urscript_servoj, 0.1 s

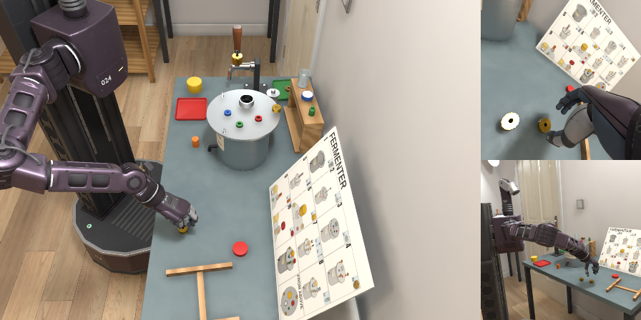R joints 98 63 -123 111 -127 35 -131, 498 -225 811, 0 0 -100, 94 35 0, 40, tips 12 13 104, 20 66 105, 6 66 105, -8 34 55, -18 33 50. Torso joints 588. Base. Camera 906 -641 1722, -31 57 -76, 87 49 1
servoj([1.7021, 1.0922, -2.1431, 1.9328, -2.2124, 0.6049, -2.2872])
rq_move(129)
set_thumb([0.012, 0.013, 0.104])
set_index([0.020, 0.066, 0.105])
set_middle([0.006, 0.066, 0.105])
set_ring([-0.008, 0.034, 0.055])
set_little([-0.018, 0.033, 0.050])
set_torso([0.588])
set_base([0.000, 0.000, 0.0000])

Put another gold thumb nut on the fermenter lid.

servoj([1.6868, 1.0876, -2.1415, 1.9249, -2.2277, 0.5970, -2.2775])
rq_move(128)
set_little([-0.018, 0.032, 0.050])
set_base([0.000, 0.000, -0.0003])
